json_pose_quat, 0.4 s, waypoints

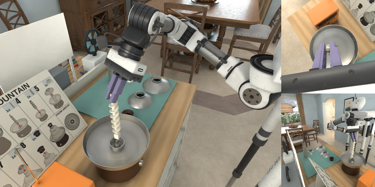R 619 333 322, 18 51 -84, 95 -32 0, 9. Base. Camera 351 648 654, 38 -69 -62, -87 -49 0
{"arm": {"position": [0.619, 0.333, 0.322], "rotation": [0.161, -0.781, -0.558, -0.229], "gripper": 0.009}, "base": [0.000, 0.000, 0.000]}

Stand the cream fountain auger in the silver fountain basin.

{"arm": {"position": [0.618, 0.335, 0.315], "rotation": [0.163, -0.780, -0.560, -0.229], "gripper": 0.000}}
